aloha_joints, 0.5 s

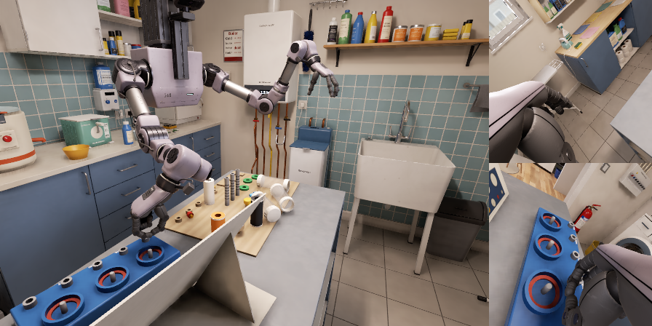R joints 43 6 47 -32 -98 100, 584 -441 84, 0 0 -100, -30 -96 0, 0, tips 15 40 108, 21 50 109, 5 43 69, -11 41 61, -27 39 55. L joints 57 26 95 27 -115 2, 592 425 424, 0 0 -100, -100 0 0, 96, tips 15 12 123, 26 -105 124, 5 -106 125, -16 -106 122, -40 -102 103. Torso joints 795. Base. Camera 1157 -685 496, -65 69 -33, 73 69 1
[1.002, 0.460, 1.658, 0.476, -2.005, 0.043, 1.00, 0.015, 0.012, 0.123, 0.026, -0.105, 0.124, 0.005, -0.106, 0.125, -0.016, -0.106, 0.122, -0.040, -0.102, 0.103, 0.755, 0.111, 0.822, -0.553, -1.714, 1.746, 0.00, 0.015, 0.040, 0.108, 0.021, 0.050, 0.109, 0.005, 0.043, 0.069, -0.011, 0.041, 0.061, -0.027, 0.039, 0.055, 0.795, 0.000, 0.000, 0.000]

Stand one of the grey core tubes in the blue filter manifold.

[1.002, 0.460, 1.658, 0.476, -2.005, 0.043, 1.00, 0.015, 0.012, 0.123, 0.026, -0.105, 0.124, 0.005, -0.106, 0.125, -0.016, -0.106, 0.122, -0.040, -0.102, 0.103, 0.758, 0.113, 0.861, -0.555, -1.749, 1.723, 0.00, 0.016, 0.043, 0.107, 0.021, 0.048, 0.108, 0.005, 0.043, 0.069, -0.011, 0.041, 0.061, -0.027, 0.039, 0.055, 0.795, 0.000, 0.000, 0.000]
